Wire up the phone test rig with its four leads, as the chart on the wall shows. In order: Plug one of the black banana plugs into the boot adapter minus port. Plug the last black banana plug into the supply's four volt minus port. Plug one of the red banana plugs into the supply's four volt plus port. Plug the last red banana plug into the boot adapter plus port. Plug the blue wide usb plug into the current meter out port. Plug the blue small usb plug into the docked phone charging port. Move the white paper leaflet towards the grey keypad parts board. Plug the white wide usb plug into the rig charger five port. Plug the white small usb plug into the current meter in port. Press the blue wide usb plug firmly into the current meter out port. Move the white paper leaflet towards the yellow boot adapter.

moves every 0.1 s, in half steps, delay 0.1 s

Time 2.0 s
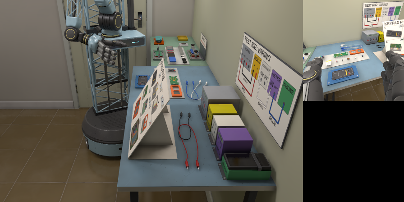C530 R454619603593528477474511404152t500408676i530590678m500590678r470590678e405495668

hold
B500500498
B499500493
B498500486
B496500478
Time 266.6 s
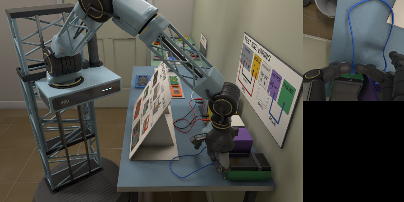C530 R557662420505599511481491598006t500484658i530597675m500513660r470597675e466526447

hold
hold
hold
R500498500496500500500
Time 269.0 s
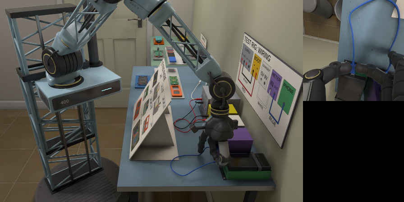C530 R558660419503598482489519598006t500484658i530595676m500513660r470600674e474517466

hold
R500504498498496498500
R500506496498492496500
R500506496498492496500
R500504496500494498500
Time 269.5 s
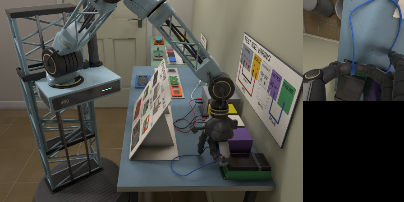C530 R558660419505598482486519597006t500484658i530595676m500513660r470600674e473517466

hold
hold
R500502498498500500500
hold
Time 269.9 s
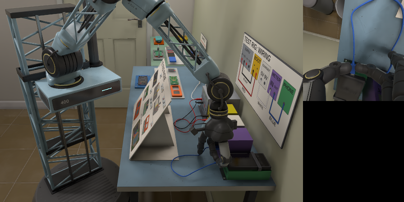C530 R559661419507598482484519597006t500484658i530595676m500513660r470600674e472517465

hold
R498502496
hold
R501502494
R502502496
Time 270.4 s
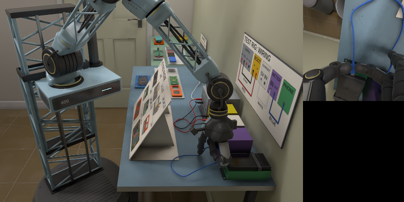C530 R559661419507598482484519597006t500484658i530595676m500513660r470600674e472517465

R502502496
R504502497
hold
R506502497
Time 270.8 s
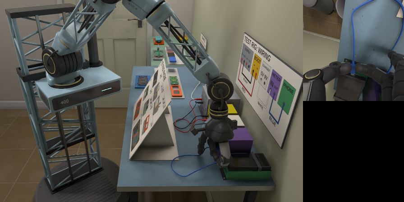C530 R559661419507598482484519597006t500484658i530595676m500513660r470601673e473517465

hold
hold
R502500498500502500500
R502500500500504500500
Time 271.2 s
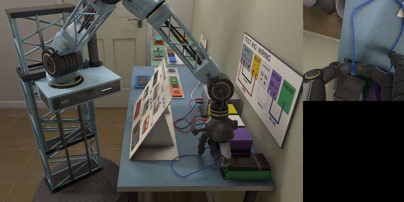C530 R559661419507598482483519597006t500484658i530595676m500513660r470601673e473517464

R502500500500506500500
R504500502502506500500
R504500500
hold
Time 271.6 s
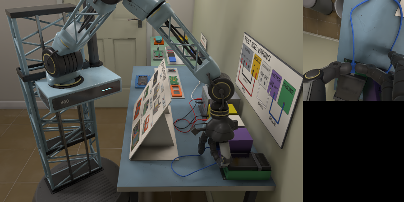C530 R559661419506598483485518597006t500484658i530595676m500513660r470600673e473517464

hold
R502500498508500499500
R502500496514500500500
R501500494520500500500
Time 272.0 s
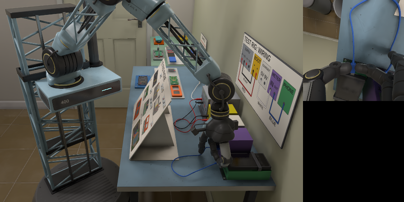C530 R559661419506599485485516598006t500484658i530595676m500513660r470599674e472518463

R500498496520500500500
R500496496514500500500
R500494498508500499500
R502494500
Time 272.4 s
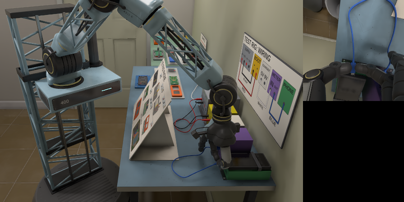C530 R559661419506600496485504599006t500484658i530595676m500513660r470598674e469521455

R500496498502500500500
R500500498
hold
hold
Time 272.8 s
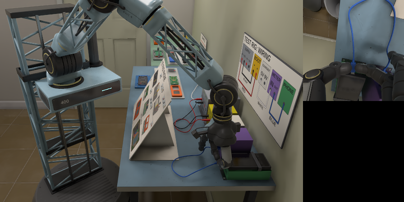C530 R559660419506600498485503599006t500484658i530595676m500513660r470597675e469521454

hold
R496500500
hold
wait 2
R500498498504498500500
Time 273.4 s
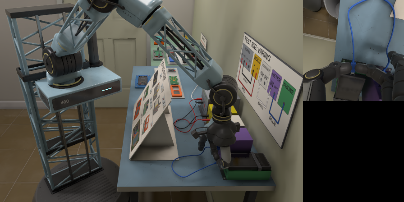C530 R559660419506600498485503599006t500484658i530595676m500513660r470597675e468521454

R500498498508498501500
R500500498508498501500
R504500500
hold
